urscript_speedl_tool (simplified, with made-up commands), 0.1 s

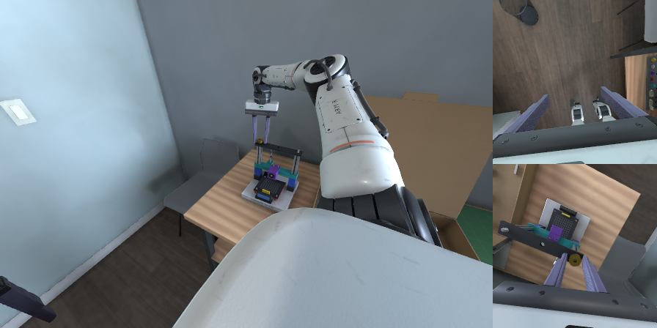R 62 330 677, 0 100 0, -97 0 23, 38. L -402 399 33, 0 100 0, 50 0 87, 128. Base. Head -60 34. Camera 591, 0 57 82, 100 0 0

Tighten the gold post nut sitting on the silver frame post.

right: speedl(in_tool([0.000, 0.000, 0.000, 0.00, 0.00, -0.03]), a=5)
right: rq_move(179)
left: speedl(in_tool([0.000, 0.000, 0.000, 0.00, 0.00, 0.00]), a=5)
left: rq_move(0)
set_base([0.000, 0.000, 0.00])
set_head([0.00, 0.00])
